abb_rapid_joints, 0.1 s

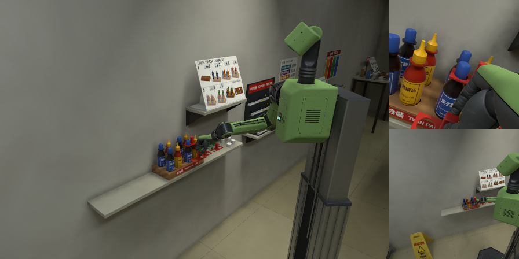R joints -19 47 116 -63 84, 433 -410 127, 31 3 -95, 63 -76 18, 3, tips 15 33 124, 16 58 125, 7 45 63, -10 43 55. Torso joints 821. Base. Camera 559 1091 844, -6 -93 -36, -100 6 2
MoveAbsJ [-19.1,46.7,115.9,-62.5,83.8], vmax, fine, tool0;
g_MoveTo 2.9;
Set_thumb [14.7,33.2,124.0];
Set_index [15.9,57.6,125.3];
Set_middle [6.9,44.7,62.9];
Set_ring [-9.9,43.1,55.5];
Set_torso [821.3];
Set_base [0.0,0.0,0.0];

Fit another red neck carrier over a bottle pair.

MoveAbsJ [-17.9,45.9,116.2,-64.1,82.9], vmax, fine, tool0;
g_MoveTo 0.0;
Set_thumb [15.8,42.8,121.4];
Set_index [17.0,48.3,122.3];
Set_middle [6.9,44.8,62.9];
Set_ring [-9.9,42.7,55.7];
Set_base [-0.1,0.0,0.0];
